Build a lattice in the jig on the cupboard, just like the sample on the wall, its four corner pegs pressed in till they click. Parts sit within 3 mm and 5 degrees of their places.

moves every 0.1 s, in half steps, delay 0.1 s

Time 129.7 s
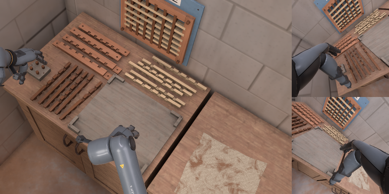C561 R500786357500600501556499583096t517487622i529606624m506607625r482607621e521770259 L414786430500600500445500416096t517513622i529394624m506393625r482393621e320776390

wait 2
Lr501511502
Lr504542495
Lr505563468
Lr504552450
Lr501525456
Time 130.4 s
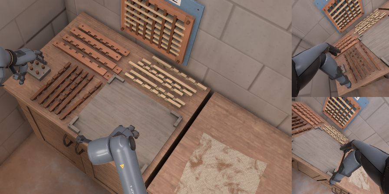C561 R500786357500600501556499583096t517487622i529606624m506607625r482607621e521770259 L414786430500600500445500416096t517513622i529394624m506393625r487448604e320776390

hold
Lr500501493
Lr500499495
hold
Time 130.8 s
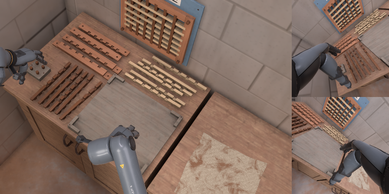C561 R500786357500600501556500583096t517487622i529606624m506607625r482607621e521770259 L414786430500600500445500416096t517513622i529394624m506393625r487461570e320776390

Rr501490501
Rr504458495
Rr505437468
Rr504448448
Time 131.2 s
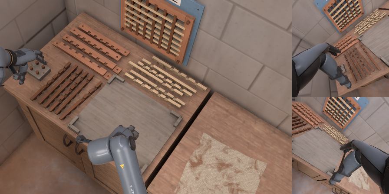C561 R500786357500600501556500583096t517487622i529606624m506607625r485579620e521770259 L414786430500600500445500416096t517513622i529394624m506393625r487460567e320776390

Rr501476454
Rr500496476
Rr500500492
hold
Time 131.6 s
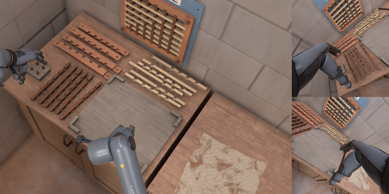C561 R500786357500600501556499583096t517487622i529606624m506607625r487540569e521770259 L414786430500600500445500416096t517513622i529394624m506393625r487460567e320776390

B501500496
B505500485
B509500469
R506502500 B513499454
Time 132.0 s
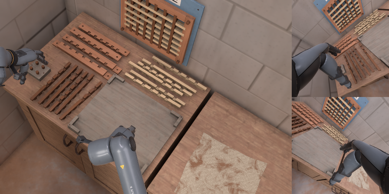C561 R502786355500600501558499582096t517487622i529606624m506607625r487540567e522770256 L418786431500600500443500418096t517513622i529394624m506393625r487460567e325776394

L508502499 B517499443
L507500498 B520499435
B522499430
B523498426
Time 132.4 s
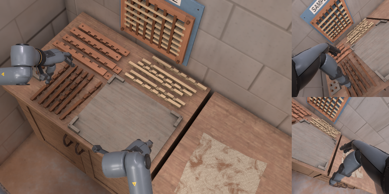C561 R519786340500600500571500570096t517487622i529606624m506607625r487540567e520770238 L449786430500600500430500429096t517513622i529394624m506393625r487460567e353776411

L501500498 B522498426
R500500497 B521499431
L500498497 B519499440
B516499449
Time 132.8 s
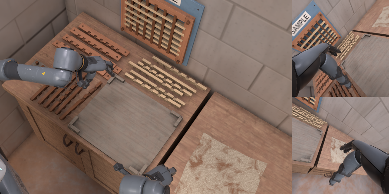C561 R535786319500600500584500554096t517487622i529606624m506607625r487540567e514770219 L486786421499600500416499445096t517513622i529394623m506393625r487460567e387776423

B512499460
L496498502 B508500475
R497498503 L496498502
L493498502 B505500508
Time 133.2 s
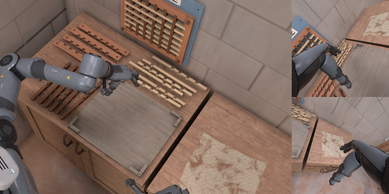C561 R541786307500600501590500545096t517487622i529606624m506607625r487540567e511770212 L503786414499600500411499454096t517513622i529394623m506393625r487460567e401776426

L493500502 B512500524
R500500506 L499502504 B521501540
L506506508 B529501553
R506504508 L505506510 B535502562
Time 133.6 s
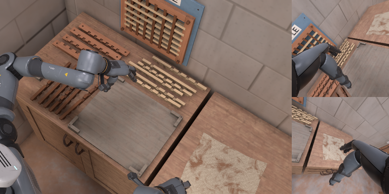C561 R544785321501600501586499552096t517487622i529606624m506607625r487540567e526770228 L497785424500600500415500447096t517513622i529394623m506393625r487460567e394776428

B539502568
R497500503 L496498502 B541503573
B541503572
B538502567
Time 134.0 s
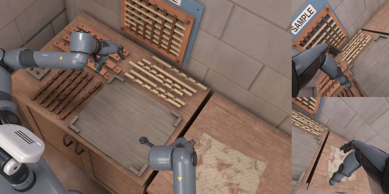C561 R551786358500600501573500568096t517487622i529606624m506607625r487540567e552770264 L483786450500600500428500431096t517513622i529394623m506393625r487460567e380776432

B533502557
R498498496 B527501548
B520501535
R498496493 L500498494 B511500518
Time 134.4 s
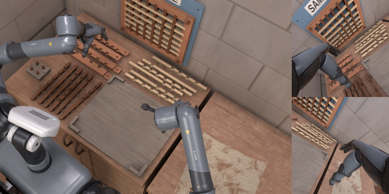C561 R550786388500600500561500579096t517487622i529606623m506607625r487540567e566770291 L468786467500600500440499420096t517513622i529394623m506393625r487460567e371776432

hold
R501498493 L502496494
hold
hold
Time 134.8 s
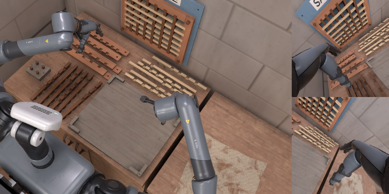C561 R550786391500600500560499580096t517487622i529606623m506607625r487540567e566770293 L467786468500600500441500419096t517513622i529394623m506393625r487460567e371776433

hold
L499502502
hold
hold
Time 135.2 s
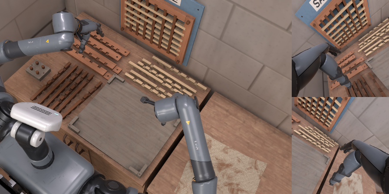C561 R550786391500600500560500580096t517487622i529606623m506607625r487540567e566770293 L467786469500600500441500419096t517513622i529394623m506393625r487460567e371776432

R500500497
hold
R500496503 L500496500
R499482502e500484503 L500484500e500484500
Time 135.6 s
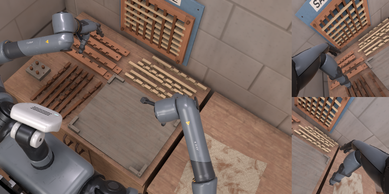C561 R550786390500600500560500580096t517487622i529606623m506607625r487540567e566769293 L467786468500600500441500419096t517513622i529394623m506393625r487460567e371776433

R500466500e500466500 L500466500e500466500
R500454497e500454500 L498454499e500456500
R500450497e500456503 L498450499e503456503
R500456500e500462503 L500456500e502462501
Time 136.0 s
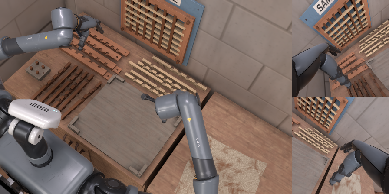C561 R550778390500600500560500580096t517487622i529606623m506607625r487540567e566761293 L467778468500600500441500419096t517513622i529394623m506393625r487460567e371767433

R502460501e500462500 L502460501e500462500
R500460500e500458500 L500458500e500458500
R498464499e500462500 L498464499e500462500
R498470499e500468500 L498470499e498468499
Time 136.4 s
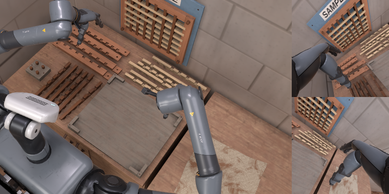C561 R550769391500600500560500580096t517487622i529606623m506607625r487540567e566753293 L467769469500600500441500419096t517513622i529394623m506393625r487460567e371759433

R500482500e500474497 L500482500e497474497
hold
hold
hold
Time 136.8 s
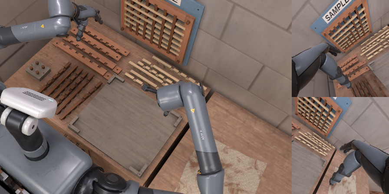C561 R550766391500600500560500580096t517487622i529606623m506607625r487540567e566750293 L467766468500600500441500419096t517513622i529394623m506393625r487460567e371756432

hold
hold
R497498500
R493502502502498504500
R483508507504496511500
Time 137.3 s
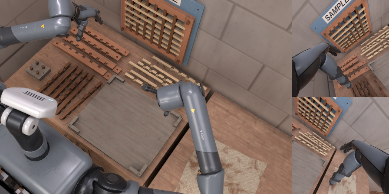C561 R550766391500600501560500580096t517487622i529606623m506607625r487540567e566750293 L467766468500600500441500419096t517513622i529394623m506393625r487460567e371756433

R472512511506496518500e498508499
R461512514508494525500e500510494
R450512518510492535500e499514492
R440512520513494543500e498520490
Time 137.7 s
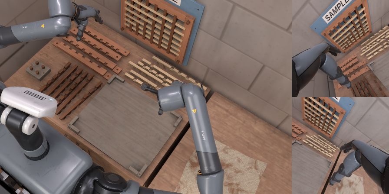C561 R542768394485599505556504583096t517487622i529606623m506607625r487540567e566752292 L467766469500600500441500419096t517513622i529394623m506393625r487460567e371756432

R434506522515496553500e495522493
R429496524517498560500e495526490
R431484525519502569500e493528486
R435470526519508579500e492532485
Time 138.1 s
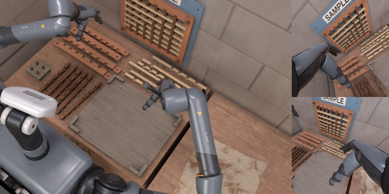C561 R527768399447584515549516586096t517487622i529606623m506607625r487540567e565758290 L467766469500600500441500419096t517513622i529394623m506393625r487460567e371755432

R448454529518514587500e490536487
R471440533518520595500e489538480
R498430536516528604500e486540480
R528420538510536614500e484542478
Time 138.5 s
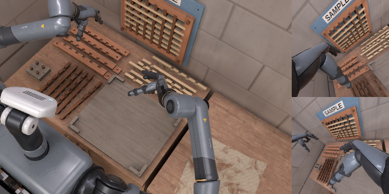C561 R516756406411532531542535584096t517487622i529606623m506607625r487540567e563765287 L467766469500600500441500419096t517513622i529394623m506393625r487460567e371756432

R556412533505542626500e481544479
R577408524499540639500e479546482
R590408512491532651500e479548485
R597420501488522658500e478548492
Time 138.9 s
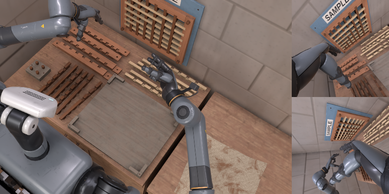C561 R530734413433451555515564575096t517487622i529606623m506607625r487540567e559774284 L467766468500600500441500419096t517513622i529394623m506393625r487460567e371755432

R599444493486512663500e477548493
R595474487486502663500
R588504486485496661500
R579534489485494661500
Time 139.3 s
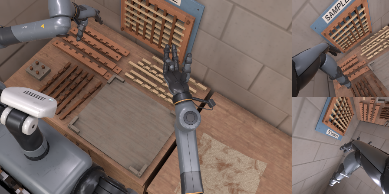C561 R554724412519427566445548569096t517487622i529606623m506607625r487540567e555782282 L467766469500600500441500419096t517513622i529394623m506393625r487460567e371756432

R564560490485492659500
R551580486485494656500
R544598480481502650500
R542612470476514635500
